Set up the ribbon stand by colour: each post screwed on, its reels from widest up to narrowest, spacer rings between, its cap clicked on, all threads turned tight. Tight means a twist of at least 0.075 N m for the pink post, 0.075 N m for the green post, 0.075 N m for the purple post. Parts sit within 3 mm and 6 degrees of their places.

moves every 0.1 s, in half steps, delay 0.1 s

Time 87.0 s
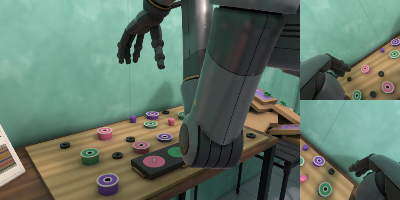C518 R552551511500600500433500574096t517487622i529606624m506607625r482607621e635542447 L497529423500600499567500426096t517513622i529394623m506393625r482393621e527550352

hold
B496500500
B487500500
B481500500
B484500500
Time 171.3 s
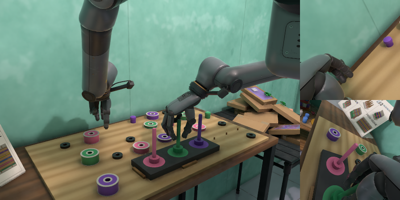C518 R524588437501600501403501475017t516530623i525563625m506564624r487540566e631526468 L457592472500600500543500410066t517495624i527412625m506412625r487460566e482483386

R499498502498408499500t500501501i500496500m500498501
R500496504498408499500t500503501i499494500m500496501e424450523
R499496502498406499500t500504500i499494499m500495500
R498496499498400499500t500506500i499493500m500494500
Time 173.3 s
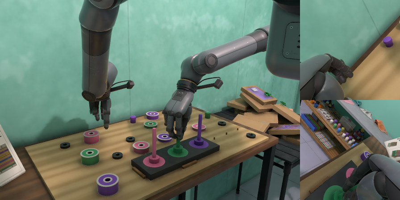C518 R524588437501600501433501426000t517538623i524553624m506556624r487541558e618509479 L457592472500600500543500410066t517495624i527412625m506412625r487460566e482484386

R496496500501592503500
R496496500502598501500
R495498501500606500500
R494498503500612500500
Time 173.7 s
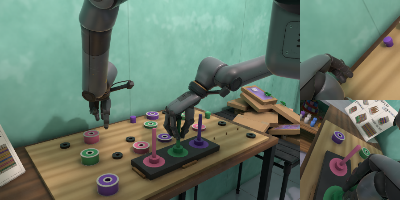C518 R524588436500600500401500486000t516538623i524553624m506556624r486542557e632527468 L457592472500600500543500410066t517495624i527412625m506412625r487460566e482484386

R495498504502616501500
R494498506502618501500e450574395
R494498506501618498500e429556399
R496498507501618498500e416542398
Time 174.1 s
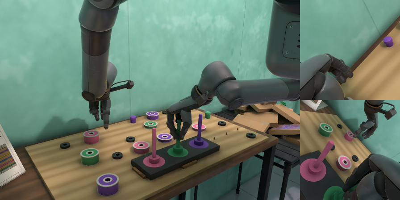C518 R523588436500600500424500565000t516538623i524552624m506556624r486542557e629546444 L457592472500600500543500410066t517495624i527412625m506412625r487460566e482484386

R496498507500618500500i499487494m500485492e407526400
R498498508500618500500e402510406
R500498504501594498500t502517494i500494497m500492496e419498432
R499498502501548498500t501500500i500501500m500501500
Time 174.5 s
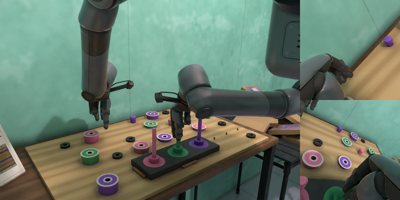C518 R522588437499600500503501600000t515537623i524551624m506555624r486542557e610552423 L457592472500600500543500410066t517495624i527412625m506412625r487460566e482483386

R501498503499516497500t501499500i500501500e482496499
R501498503t501499500i500502500m500501500
Rt501499500i500502500m500502500
Rt501500499i500503500m500503500
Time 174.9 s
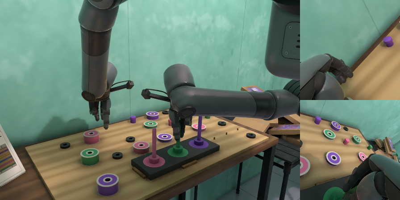C518 R522587438500600500526500597005t515533624i524553624m506557624r486542557e604552419 L457592472500600500543500410066t517495624i527412625m506412625r487460566e482484386

Rt501496499i501509500m500506500r500499504
R501500498500500500500t501496499r500499505
Rt501497500i501507501r500499505
R500500500500474500500t500500501r500499505
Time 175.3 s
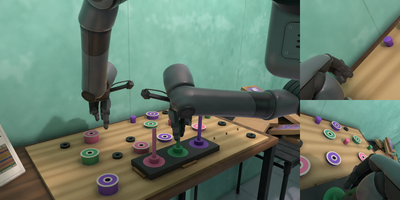C518 R522587438501600500525500597014t516530623i525560624m506562624r487541560e604552420 L457592472500600500543500410066t517495624i527412625m506412625r487460566e482484386

R500500500500426500500r500499505
R503500499500394500500t500501500e588494588
R504498498500382500500
R504498498500380500500r500500501e587462606
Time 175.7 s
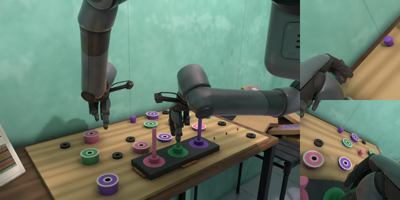C518 R522588437501600500479500598017t516530624i525563625m506563624r487540566e615551430 L456592472500600500543500410066t517495624i527412625m506412625r487460566e482484386

R504500498498382499500
R502500497498382499500e560430608
R502500497497380501500
R503498499497384501500
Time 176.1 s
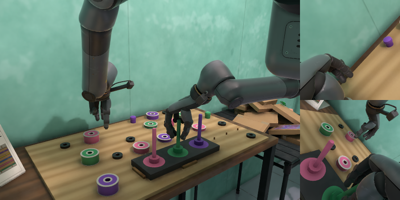C518 R523588437501600501411501545017t517530623i525563625m506563624r487540567e631541453 L457592472500600500543500410066t517495624i527412625m506412625r487460566e482484386

R502498501497388501500
R502498501498394499500
R500496504498406499500
R500498504498414499500
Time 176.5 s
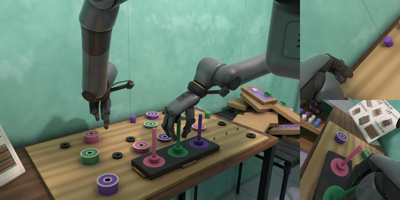C518 R524588437501600501407501463017t517530623i525563625m506563624r487540567e628519474 L457592472500600500543500410066t517495624i527412625m506412625r487460566e482484386

R500498504498416499500t500504500i499494500m500495500
R499498502498414499500
R498496499498412499500t500504500i499494500m500495500
R498496499498402499500t500504500i500499499m500495500
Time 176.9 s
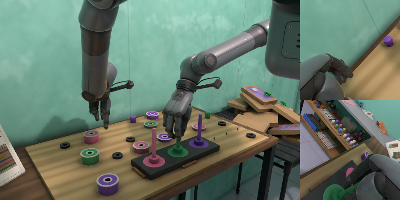C518 R524588438500600502448501415011t517533623i525560625m506560625r487540567e612503481 L457592472500600500543500410066t517495624i527412625m506412625r487460566e482483386

R498498499498392499500t500504500m500495500
R498498499498422499500t500504500m500500499
R501498498499468497500t500502499i500498500m500498499
R501498498t501513495i499492498m500494497r500500498
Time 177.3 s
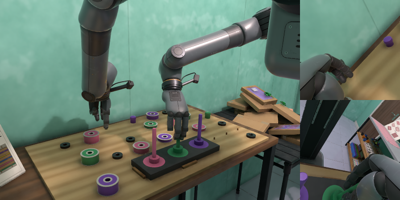C518 R523588438499600500514500401005t517536624i525559624m506556625r487540567e597505476 L456592472500600500543500410066t517495624i527412625m506412625r487460566e482483386

Rt502521491i499488496m500489495r500500497
R501498498500504500500t503521491i499490496
R501498498500540500500t503523490i499490496m500489494r500500497
R501498498500586500500t504526488i499489495m500488493r500500497e573490526
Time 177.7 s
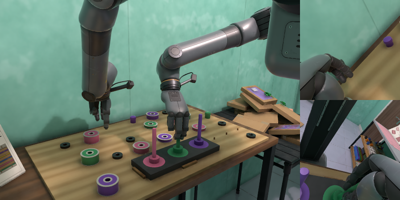C518 R523588438499600500516500401001t517538623i524556624m506555624r487540564e596506476 L457592472500600500543500410066t517495624i527412625m506412625r487460566e482484386

R503498499502600501500t504528487i499487494m500487493
R501498498501592503500r500500497
R501498498499584502500i499486494m500486493
R498498499500580500500r500501497
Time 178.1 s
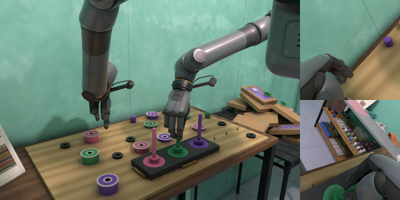C518 R524588438500600501451501413000t517539623i524556624m506554624r487540561e611503480 L457592472500600500543500410066t517495624i527412625m506412625r487460566e482484386

R498498496499578502500
R498498496499580502500
R497498498499588502500i499486494r500501498
R495498497499598502500
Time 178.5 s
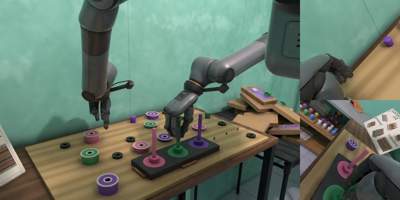C518 R524588437500600500411501455000t517539623i524556624m506553624r487541558e624511478 L457592472500600500543500410066t517495624i527412625m506412625r487460566e482484386

R494498499502608501500
R493498500502614501500
R492498502500618500500e473594399
R493498505500618500500
